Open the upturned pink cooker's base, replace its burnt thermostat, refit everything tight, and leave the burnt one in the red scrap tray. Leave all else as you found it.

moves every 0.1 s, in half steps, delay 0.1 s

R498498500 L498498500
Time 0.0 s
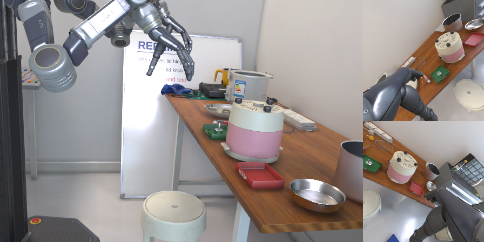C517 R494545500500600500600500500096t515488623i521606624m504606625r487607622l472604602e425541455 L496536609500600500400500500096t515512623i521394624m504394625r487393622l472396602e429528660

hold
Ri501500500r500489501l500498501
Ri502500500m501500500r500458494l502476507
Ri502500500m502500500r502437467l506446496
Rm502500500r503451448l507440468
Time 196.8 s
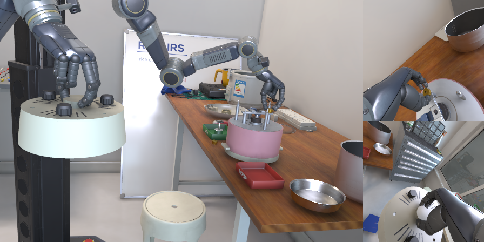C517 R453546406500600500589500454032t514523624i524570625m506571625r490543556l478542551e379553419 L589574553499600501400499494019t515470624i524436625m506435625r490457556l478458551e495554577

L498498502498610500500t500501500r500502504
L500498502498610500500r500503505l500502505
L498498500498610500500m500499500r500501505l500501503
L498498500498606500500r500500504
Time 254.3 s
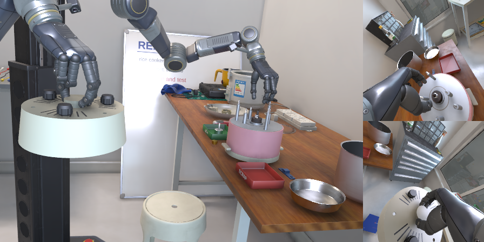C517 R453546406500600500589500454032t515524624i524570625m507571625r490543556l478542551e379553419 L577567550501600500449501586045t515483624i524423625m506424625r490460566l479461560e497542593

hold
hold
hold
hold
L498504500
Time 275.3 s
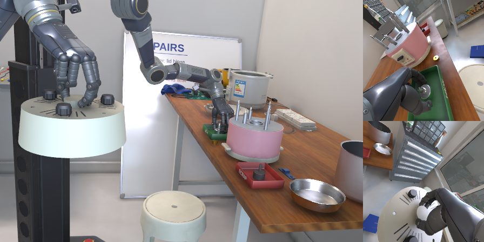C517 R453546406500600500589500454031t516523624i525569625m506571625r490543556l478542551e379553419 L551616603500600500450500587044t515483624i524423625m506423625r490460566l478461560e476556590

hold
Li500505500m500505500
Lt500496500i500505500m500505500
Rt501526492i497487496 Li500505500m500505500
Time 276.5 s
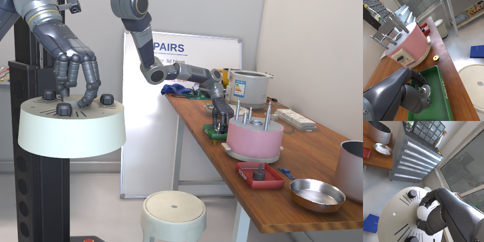C517 R453546406500600500589500454032t514523624i524569625m506571625r490543556l478542551e379553419 L551616602500600500451500587031t515477624i524431626m506431625r490460562l479461556e476556590

L500446500t501485497r500500497l500500498
L501422496
L503402491r500499498l500499498e497490517
L504390487
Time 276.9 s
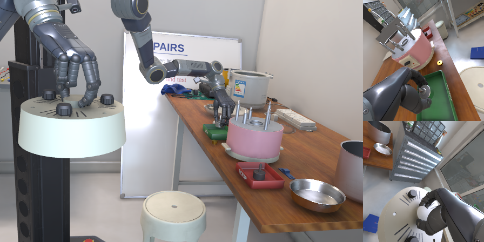C517 R453546406500600500589500454032t514523624i524569625m506571625r490543556l478542551e379553419 L551607602500600500451500587031t515477624i524432625m507432625r490460559l479461553e475556591

L504388485
L509392478r499499499l500499499
L515396467498498500500
L523408450
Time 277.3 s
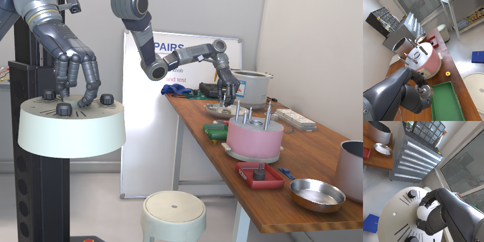C517 R453546406500600500589500454032t514523624i524569625m506571625r490543556l478542551e379553419 L553581599501600500450500587031t515477624i524432625m507432625r490459557l479459552e477552595

L532426430500498500500r500499499l500499499
L539448415e540484494
L544470406e538488486
L547488402e539494478
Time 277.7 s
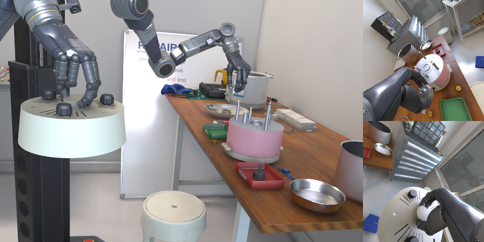C517 R453546406500600500589500454032t514523624i524569625m506571625r490543556l478542551e379553419 L560565584500600500449500586031t515477624i524432625m507432625r490458556l478458551e485549595

L547496400500498500500
L547498400
L547498402
L536524421
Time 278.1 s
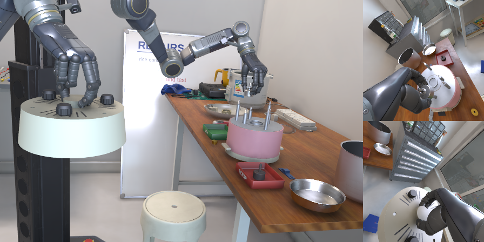C517 R453546406500600500589500454032t514523624i524569625m506571625r490543556l478542551e379553419 L571563562499600500449499586031t515477624i524432625m507432625r490458556l478458551e494547589

L519564455
L505584483
L499572496
L498548502
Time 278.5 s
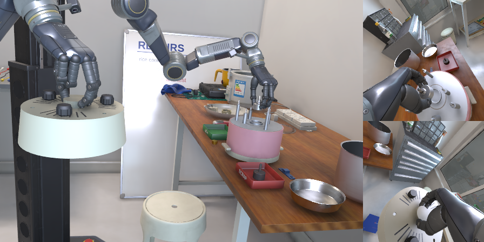C517 R453546406500600500589500455032t514523624i524569625m506571625r490543556l478542551e379553419 L577575550499600500449499586031t515477624i524432625m507432625r490458556l478458551e496550583

L496528503e490506502
L496512501
L498504500
hold
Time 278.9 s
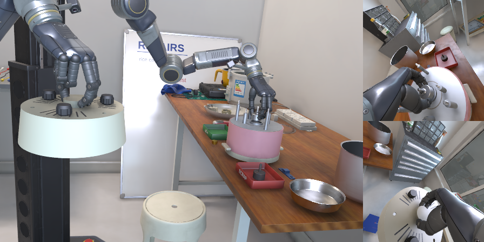C517 R453546406500600500589500454032t514523624i524569625m506571625r490543556l478542551e379553419 L577582551500600500448500586031t515477624i524432625m507432625r490458556l478458551e494552582

hold
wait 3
L498500500
L498502500
L500506500498498500500
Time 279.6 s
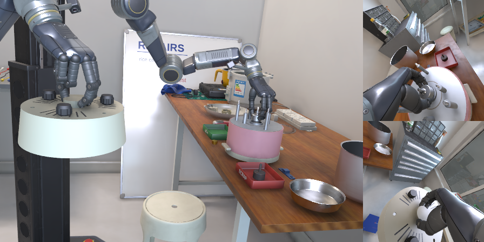C517 R453546406500600500589500454032t514523624i524569625m506571625r490543556l478542551e379553419 L577583551500600500449500586031t515477624i524432625m507432625r490458556l478458551e494552582

L500506500
L498504500
L498502500
L498502500
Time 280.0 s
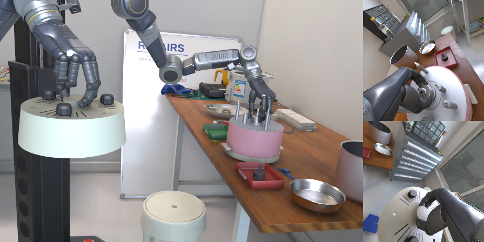C517 R453546406500600500589500454032t514523624i524569625m506571625r490543556l478542551e379553419 L578584550500600499448500585031t515477624i524432625m507432625r490458556l478458551e493552582

hold
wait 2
L496500501
L496504501
L498504500
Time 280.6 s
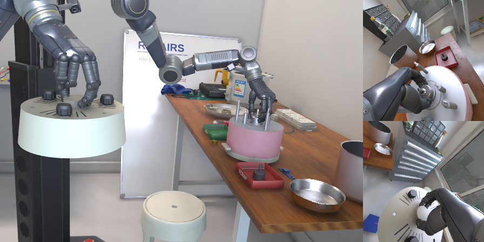C517 R453546406500600500589500454032t514523624i524569625m506571625r490543556l478542551e379553419 L577585550500600499448500585031t515477624i524432625m507432625r490458556l478458551e493553582

L498502500
L498500500
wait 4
L498500502
hold
hold
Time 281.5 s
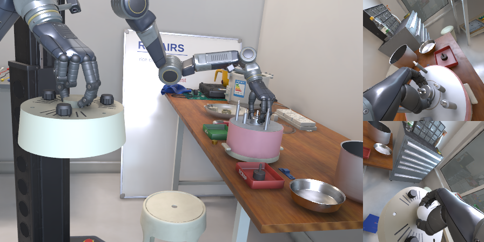C517 R453546406500600500589500454032t514523624i524569625m506571625r490543556l478542551e379553419 L577586550500600499448500585031t515477624i524432625m507432625r490458556l478458551e493553582

Lt501492499i499504499m500504499
Lt500499500i500501500m500501500
Lt500501500i500498500m500498500
Lt500502500i500497500m500497500
Rt504527492 Lt500503500i500496500m500496500
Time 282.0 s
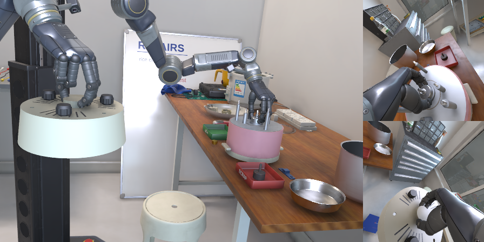C517 R453546406500600500589500454032t514523624i524569625m506571625r490543556l478542551e379553419 L577586551500600499448500585033t515479625i524430626m507431625r490458556l478458551e493553582

L498500500t500505500i500495500m500493500r500501502l500501501
Lt500503500m500493500r500503503l501502505
Lt500501500m500494500r500501506l500501504
Lm500499500r500500504l501502504
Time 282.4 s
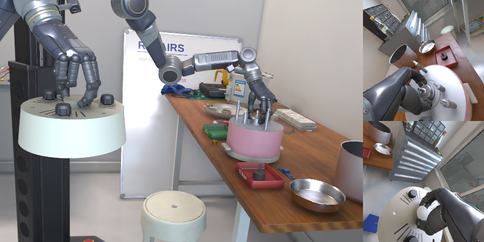C517 R453546406500600500589500454032t515523624i524569625m506571625r490543556l478542551e379553419 L577586551500600499448500585042t515482625i524426626m507426625r490459557l478459551e493553582

Lm500501500r500500503l501501504
L498494500m500502500r500500502l501501504
L498488500r500500502
L498474500r500500502
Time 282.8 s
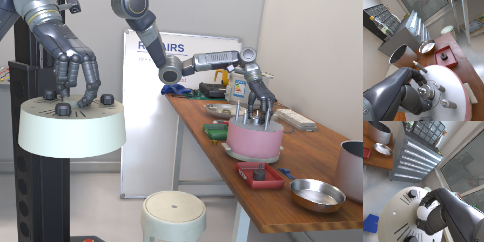C517 R453546406500600500589500454032t515523624i524569625m506571625r490543556l478542551e379553419 L577586551500600499448500585044t515483625i524424626m507424625r490460563l479461558e493553582

Rt502527492m501486495 L498458500r500500502l500500501
L498446500r500500502
L498438500
L501438494500496500500
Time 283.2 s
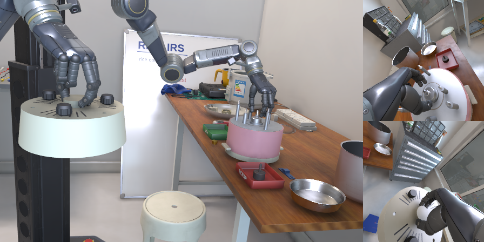C517 R453546406500600500589500454032t515523624i524569625m507571625r490543556l478542551e379553419 L577578551500600499448500585043t515483625i524424626m507424625r490460565l479461559e495551583

L509440482500486500500
L522456458500470500500
L538478429502450500500e522496474
L545498412502438500500
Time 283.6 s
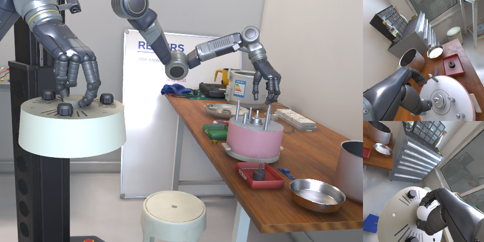C517 R453546406500600500589500454032t514523624i524569625m507571625r490543556l478542551e379553419 L580566546500600499438500579043t515483625i524424626m507424625r490460566l479461560e499548582

L548506407500434498500
L547520412500434498500
L542542421500434498500
L535564436500440498500
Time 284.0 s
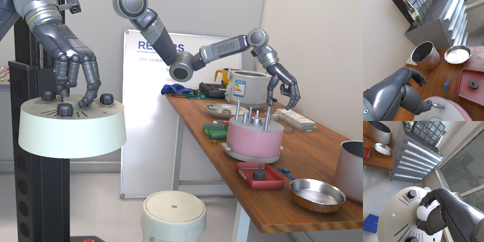C517 R453546406500600500589500454032t514523624i524569625m507571625r490543556l478542551e379553419 L591568527499600500409499541043t515483625i524424626m507424625r490460566l479461560e505548572

L525584454500448498500
L515596469500456498500e499510458
L509602480502462500500e498508464
L506602489502468500500e498506462
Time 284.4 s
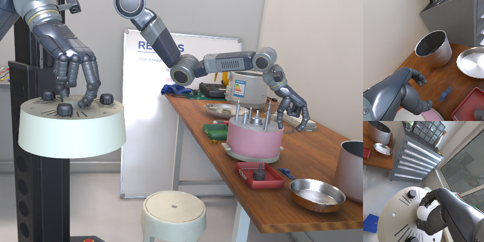C517 R453546406500600500589500454032t514523624i524569625m507571625r490543556l478542551e379553419 L597584515500600499400500503043t515483625i524424626m507424625r490460566l479461560e507549560

L504602489500470498500e500502460
L503588491500476498500e504498463
Rt504527492m499487495 L501566496500486498500
L500540500
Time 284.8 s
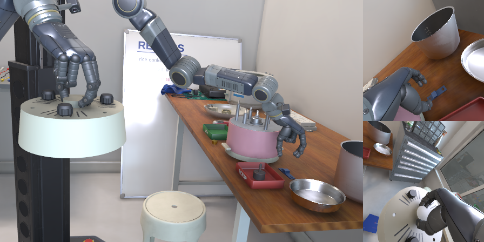C517 R453546406500600500589500454032t514523624i524569625m507571625r490543556l478542551e378553419 L599606512500600500402500481043t515483625i524424626m507424625r490460566l479461560e507550552

L498522502
L498510502
L498504500500500500500
hold
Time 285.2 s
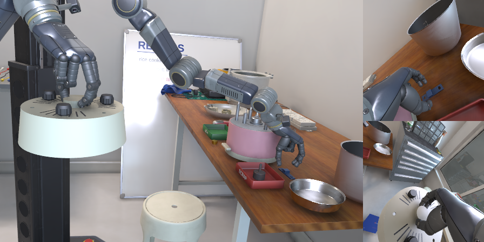C517 R453546406500600500589500454032t515523624i524569625m506570625r490543556l478542551e378553419 L599612512500600500402500478043t515483625i524424626m507424625r490460566l479461560e507550550

hold
hold
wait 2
L498506502t500495500i500505500m500504500
L498512502500498500500t500494500i500506500m500505500
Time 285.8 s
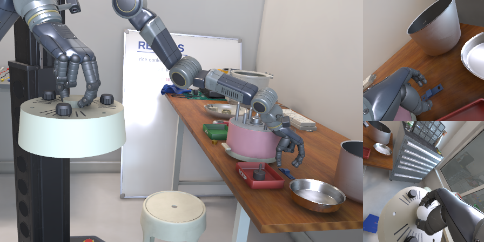C517 R453546406500600500589500454032t515523624i524569625m506570625r490543556l478542551e378553419 L599613512500600500402500478043t515483625i524424626m507424625r490460566l479461560e507550550

L500518502i500506500m500505500
L500522502t500495500i500505500m500505500
L498520502t500495499m500502500
L498512500t502480494i499510497m499509497r500500498l500500498
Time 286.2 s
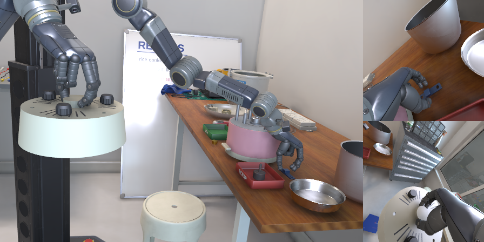C517 R453546406500600500589500454032t515523624i524569625m506570625r490543556l478542551e378553419 L599617512500600500403500477031t515477625i524432626m507430625r490460566l479461560e508549548

L498504502t500495499i499503499m500503499r500500499l501500500
L498500502t501487496i499507498m500507498r500500498l500499498
Lt499508502i500496501m500497502r500500501l500500501
Lt499509502
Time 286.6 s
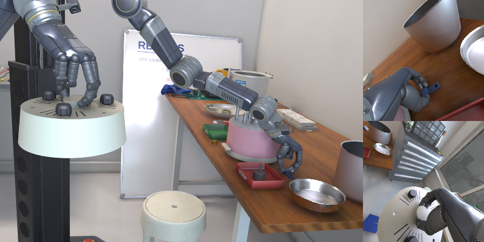C517 R453546406500600500589500454032t515523624i524569625m506570625r490543556l478542551e378553419 L599619512500600500403500477016t515467623i523436624m506435624r490460565l479461559e508549548

Lt499510503i500495502m500496502
Lt500498501i500503500m500504500r500500501
Lt501493500i500506500m500506500
Lt501491499i500507499m500506499
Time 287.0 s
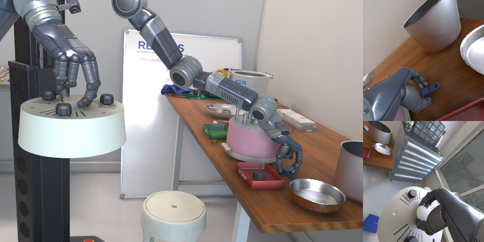C517 R453546406500600500589500454032t515523624i524569625m506570625r490543556l478542551e378553419 L599619513500600500403500477027t514475625i523433626m506433626r490460566l479461560e508549548

Lt500493500i500506500m500506500
Lt500499500i500501500m500501500
Lt500495498i500502499m500502499r500500499
Lt501489496i499504498m500504497r500500497l501500498
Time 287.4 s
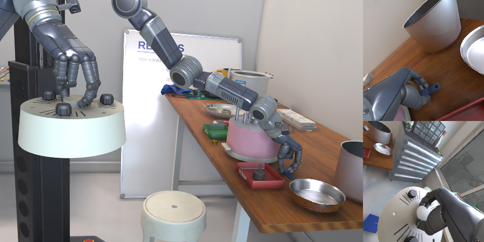C517 R453546406500600500589500454032t515523624i524569625m506570625r490543556l478542551e378553419 L599619512500600500403500477016t515469625i524439626m506438626r490460566l479461560e508549548

Lt501487496i499505498m500505497
L498496500r500500497l501500497
L498488500i499506498m500506498r500500497
L498478502r500500497l501500497
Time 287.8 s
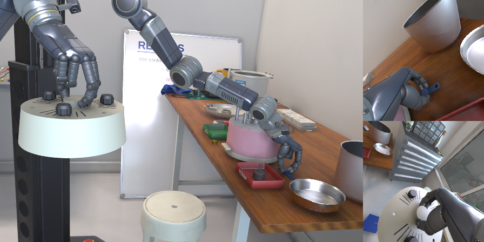C517 R453546406500600500589500454032t515523624i524569625m506570625r490543556l478542551e378553419 L599618512500600500403500477014t515467624i524439625m507439625r490460563l479461557e508549548

L496456503r500500497
L497434505
L495410509r500499497l500500498
L492394513e508494525
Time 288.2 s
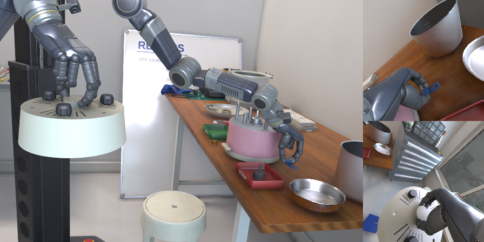C517 R453546406500600500589500454032t515523624i524569625m506570625r490543556l478542551e378553419 L599607513500600500403500477014t515468624i524439625m507439625r490460560l480461554e507550551

L492388515e512488524
L490388516r499499499l500499499e515484518
L486392526e513486518
L480398540e510488525
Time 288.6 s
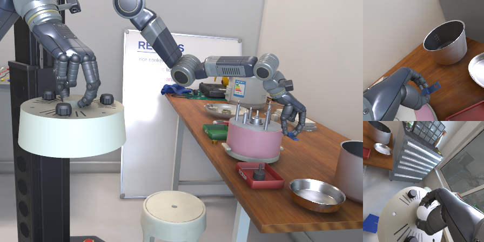C517 R453546406500600500589500454032t515523624i524569625m506570625r490543556l478542551e379553419 L598586516501600500403501477014t515468624i524439625m507439625r490459558l479461553e508549556

L470414557r500499499l500499499
L461432575
L453458590
L451478599500500502500r500499499l500499499
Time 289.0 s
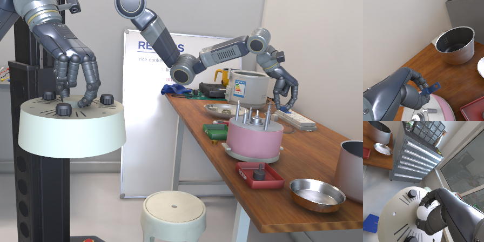C517 R453546406500600500589500454032t515523624i524569625m506570625r490543556l478542551e379553419 L591566530501600500403501477014t515468624i524439625m507439625r490458556l478459551e507549563

L449492601
L449498599e446528541
L453510590e444526533
L461520575
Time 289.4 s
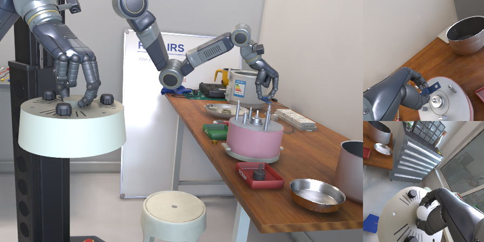C517 R453546406500600500589500455032t515523624i524569625m506570625r490543556l478542551e379553419 L579565551500600500403500477014t515468624i524439625m507439625r490457556l478458551e495555573

L477530544
L490536516
L498530502
L500518500
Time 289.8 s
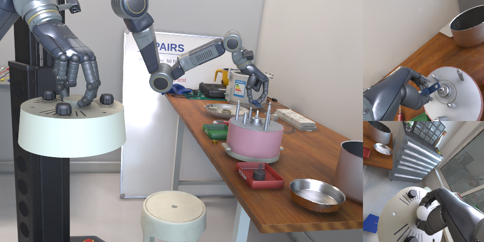C517 R453546406500600500589500454032t515523624i524569625m506570625r490543556l478542551e379553419 L575572559500600500403500477014t515468624i524439625m507439625r490457556l478458551e486560574

L498508500
hold
hold
hold
hold
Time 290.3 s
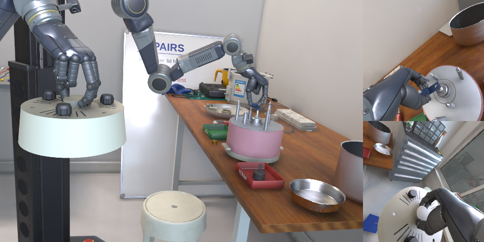C517 R453546406500600500589500454032t515523624i524569625m506570625r490543556l478542551e379553419 L575574559500600500403500477014t515468624i524439625m507439625r490457556l478458551e485561573

L498500500
hold
L498502500
L498504500
L498508500
L498508500
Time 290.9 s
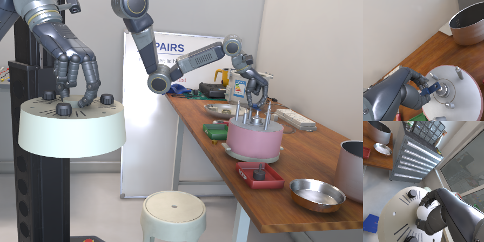C517 R453546406500600500589500454032t515523624i524569625m506570625r490543556l478542551e379553419 L575575559500600500403500477014t515468624i524439625m507439625r490457556l478458551e484561573

L498506502
L498506502t502488497i499505499m499506498
hold
L498502500
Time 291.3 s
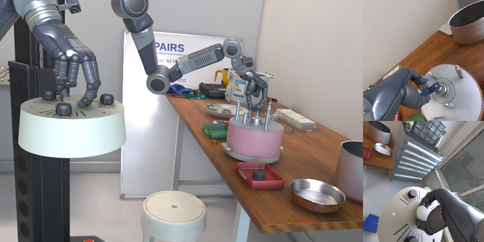C517 R453546406500600500589500454032t515523624i524569625m506570625r490543556l478542551e379553419 L575577559500600500403500477014t516467624i523439625m506439625r490457556l478458551e483562573

hold
hold
hold
L498500500
Rt502528492 L498504500
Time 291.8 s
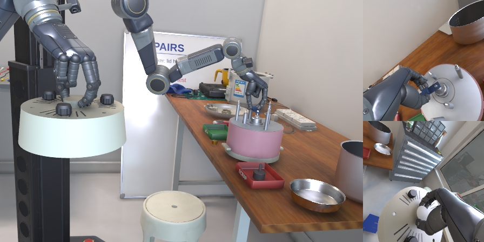C517 R453546406500600500589500454032t515523624i524569625m506570625r490543556l478542551e379553419 L575577559500600500403500477014t516467625i523438626m506439625r490457556l478458551e483562573

L498508500
L498510500
L498506500
L498502502
